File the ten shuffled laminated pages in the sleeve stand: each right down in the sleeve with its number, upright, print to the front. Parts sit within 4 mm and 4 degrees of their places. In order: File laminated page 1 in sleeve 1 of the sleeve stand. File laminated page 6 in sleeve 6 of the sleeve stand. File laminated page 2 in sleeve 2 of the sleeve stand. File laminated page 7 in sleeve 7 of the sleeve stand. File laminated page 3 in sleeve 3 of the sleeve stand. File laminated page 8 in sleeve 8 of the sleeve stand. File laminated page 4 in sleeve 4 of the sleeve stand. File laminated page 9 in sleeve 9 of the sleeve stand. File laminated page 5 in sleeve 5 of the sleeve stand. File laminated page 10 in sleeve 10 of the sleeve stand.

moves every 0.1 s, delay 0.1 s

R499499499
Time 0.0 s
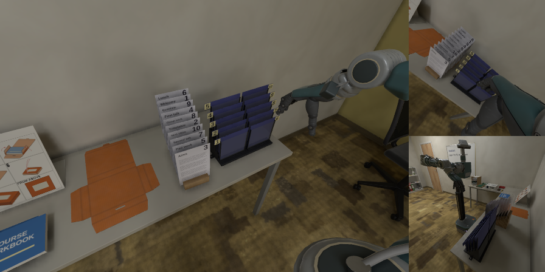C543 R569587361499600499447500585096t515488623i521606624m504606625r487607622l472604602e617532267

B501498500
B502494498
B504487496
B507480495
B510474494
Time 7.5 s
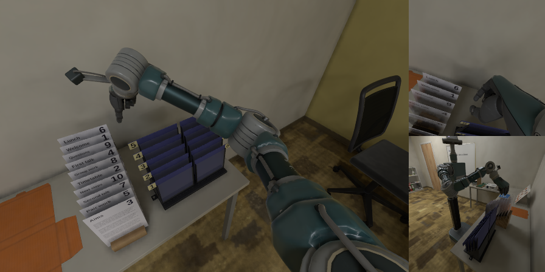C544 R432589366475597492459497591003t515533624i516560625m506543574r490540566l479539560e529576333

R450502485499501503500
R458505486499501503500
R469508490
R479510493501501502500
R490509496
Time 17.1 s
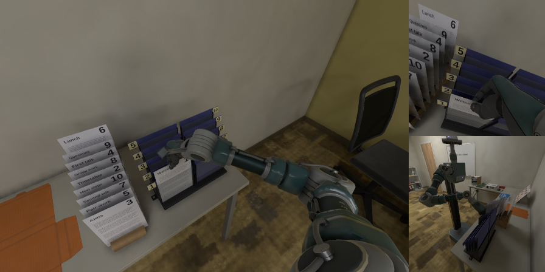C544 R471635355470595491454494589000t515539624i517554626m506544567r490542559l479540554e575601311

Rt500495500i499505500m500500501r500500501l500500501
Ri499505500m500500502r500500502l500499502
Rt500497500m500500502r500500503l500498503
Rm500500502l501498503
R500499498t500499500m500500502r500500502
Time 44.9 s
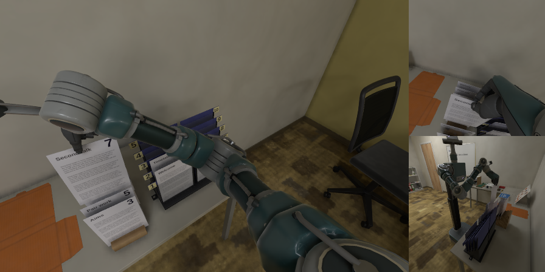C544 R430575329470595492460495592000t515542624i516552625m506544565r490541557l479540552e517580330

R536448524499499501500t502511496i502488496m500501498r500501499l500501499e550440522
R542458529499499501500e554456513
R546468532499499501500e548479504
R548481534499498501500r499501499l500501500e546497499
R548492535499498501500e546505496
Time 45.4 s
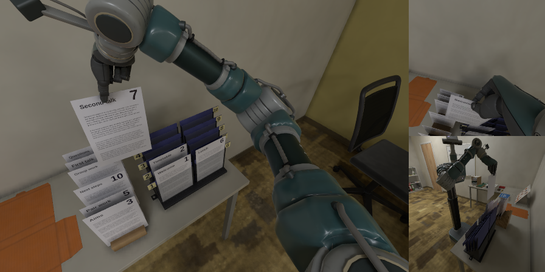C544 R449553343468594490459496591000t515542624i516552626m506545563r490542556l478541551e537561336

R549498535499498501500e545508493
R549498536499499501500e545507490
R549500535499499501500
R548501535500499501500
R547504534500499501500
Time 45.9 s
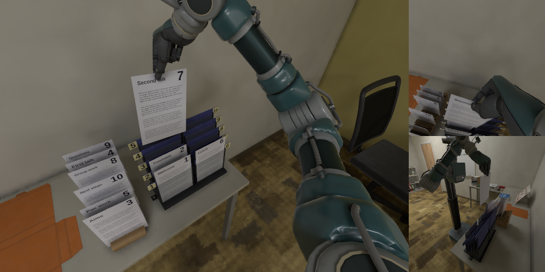C544 R475551363467593487456497590000t515542624i516552626m506545562r490542556l478542551e561563332

R545509532499499501500
R540518528499499501500
R534527524500499501500e522514487
R527534520
R521537515500499500500
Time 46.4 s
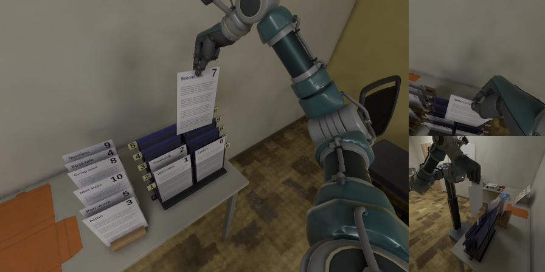C544 R499561382464592485454497589000t515542624i516552626m506545562r490542556l478542551e577569324

R515532510
R510526506
R504517502
R501510499
R499504498
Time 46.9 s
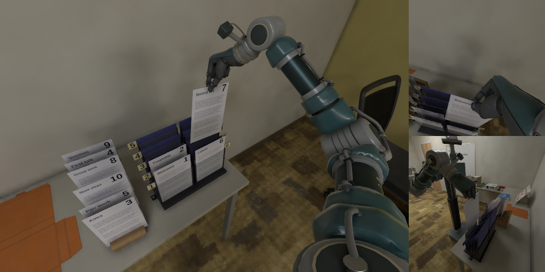C544 R505575387464592484454497589000t515542624i516552626m506545562r490542556l478542551e582572320

hold
hold
R500509497
R500519497501500499500
R500522497
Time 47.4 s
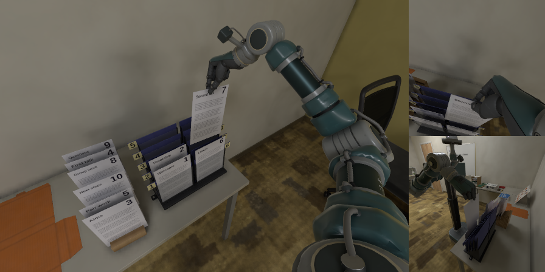C544 R506579387465592484454497589000t515542624i516552626m506545562r490542556l478542551e585574318

R499519498502500500500
R499513499504501502500
R500508499506500504500
R501508498506500504500
R502510499
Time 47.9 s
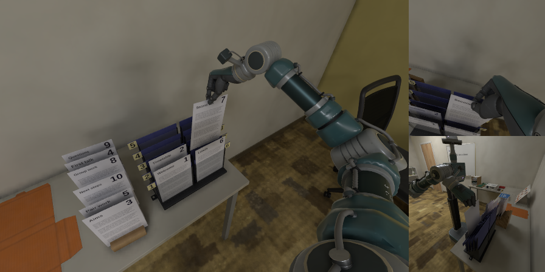C544 R505587387462592490454491588000t515542624i516552626m506545562r490542556l478542551e588575315

R505513502
R506515505
R499518500501501497500
R490523494502502494500
R486531491502502493500
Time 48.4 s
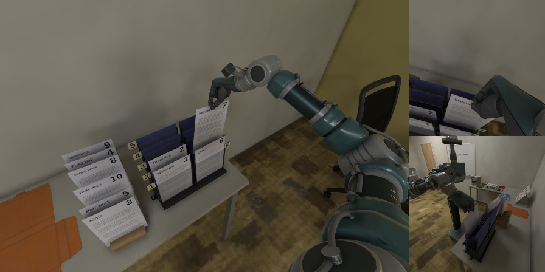C544 R506596388463593493455489589000t515542624i516552626m506545562r490542556l478542551e590578312

R486538492502501494500
R490542494501500495500
R494541496500500497500
R498536497
R499528498500500499500
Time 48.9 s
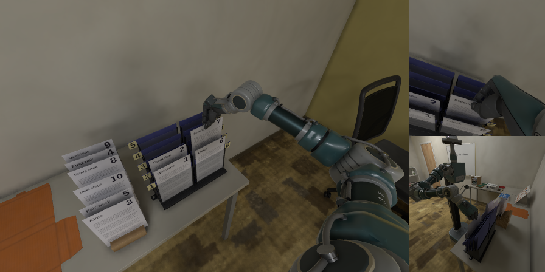C544 R502617385471596495455491589000t515542624i516552626m506545562r490542556l478542551e588585311

R499518498
R499510498
R500504499
hold
hold
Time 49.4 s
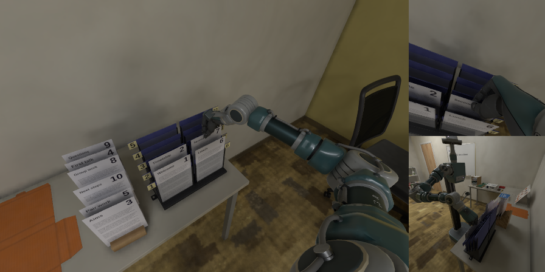C544 R502625385472596495455491589000t515542624i516552626m506545562r490542556l478542551e588587310

hold
R499500498t501505498i501494498
R499502498t501500500i500499500
Rt500499500i500501500
Rt500499500i500502500
Rt500498500i500502500
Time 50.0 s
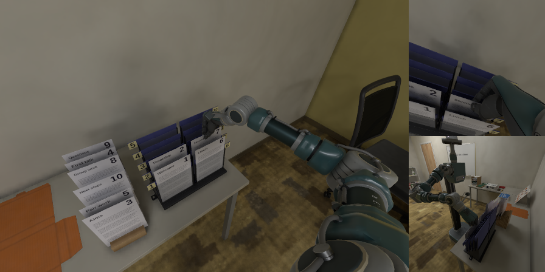C544 R502626385472596495455491589000t515540624i516553626m506545562r490542556l478542551e588587310

Rt500498499i499506500
Rt500494499i498514500m500499504r500500503l501498502
Rt500493500i498516500m500499506r500499504l500499503
Rt500496500i499508499m500499508r500498507l501498505
Ri500499499l500499503
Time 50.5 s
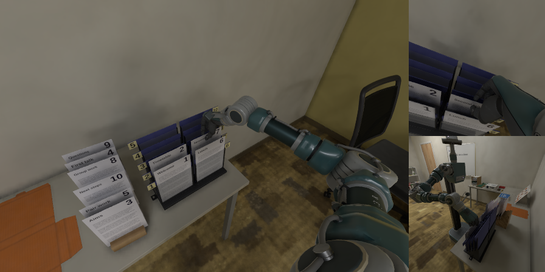C544 R502626385472596495455491589006t515533624i515564626m506544567r490542559l478541553e588587310

R500498498m500500505r500500504
R500496498t500501501m500500502r500500502l500500502
R500489498m500500502r500500502
R499481498i500499500m500500502r500500502
R493471492500501500500l501500502
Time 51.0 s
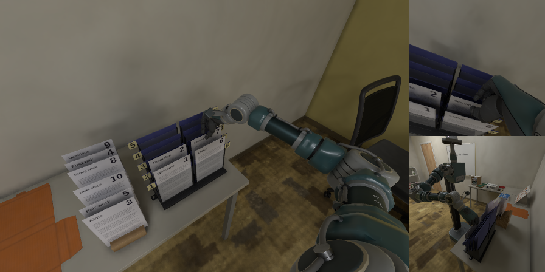C544 R502623385472596495455491589004t515533625i515561625m506543573r490540565l478540557e588586310

R485464484r500500501e499490506
R472471472499501500500e494496507
R460485461499501501500l500499501
R454497456499501501500
R454503455
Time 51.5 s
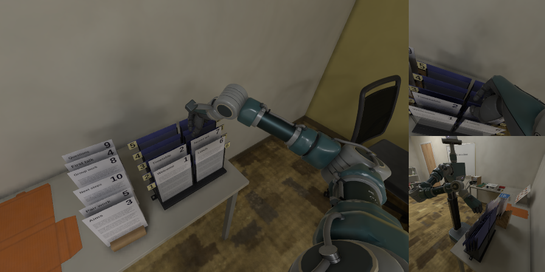C544 R486611369471596494457492590004t515533625i515561625m506543574r490540566l478539560e583587315

R454505454499501500500
R454506454499501500500
R453506454499501501500
R454506454499501501500
R454506454499501500500
